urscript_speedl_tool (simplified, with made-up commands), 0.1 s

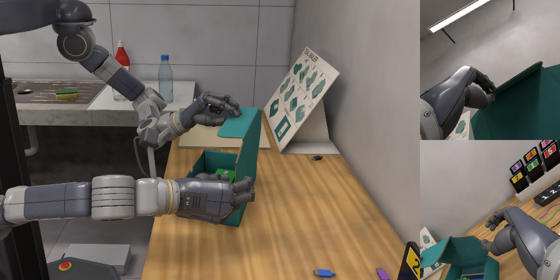R 52 370 647, 49 24 84, 86 0 -51, 28, tips 15 25 124, 23 69 125, 7 68 125, -10 40 66, -21 39 59. L 63 326 885, 95 16 -26, -15 99 4, 0, tips 15 -41 124, 24 -55 126, 6 -55 126, -10 -40 58, -21 -41 52. Base. Camera 1335, 1 40 92, 100 -1 0

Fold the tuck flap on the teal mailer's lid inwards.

right: speedl(in_tool([0.000, 0.000, 0.000, 0.00, 0.00, 0.00]), a=5)
right: rq_move(180)
right: set_thumb([0.000, 0.000, 0.000])
right: set_index([0.000, 0.000, 0.000])
right: set_middle([0.000, 0.000, 0.000])
right: set_ring([0.000, 0.000, 0.000])
right: set_little([0.000, 0.000, 0.000])
left: speedl(in_tool([-0.005, 0.042, 0.025, 0.28, 0.00, 0.09]), a=5)
left: rq_move(255)
left: set_thumb([0.000, 0.000, 0.000])
left: set_index([0.007, -0.017, 0.007])
left: set_middle([0.008, -0.012, 0.009])
left: set_ring([-0.009, -0.007, -0.006])
left: set_little([0.000, 0.000, 0.000])
set_base([0.000, 0.000, 0.00])
